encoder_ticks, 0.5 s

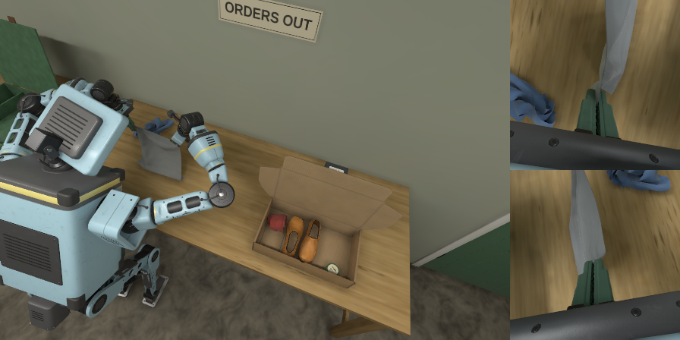R joints 127 65 -66 111 118 -84 -34, 474 -235 240, 12 56 -82, 99 -10 8, 2. L joints 137 21 -80 93 107 -86 -22, 503 2 222, 4 -32 -95, -99 10 -7, 2. Torso joints 319. Base. Camera -200 -740 1071, 60 11 -79, 26 -96 6
3492,2783,1294,3306,3393,1097,1659,2,3611,2292,1135,3105,3270,1075,1800,2,319,0,0,2048

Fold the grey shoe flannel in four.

3447,2740,1267,3216,3359,1112,1593,0,3562,2254,1116,3000,3241,1082,1724,0,319,0,0,2048
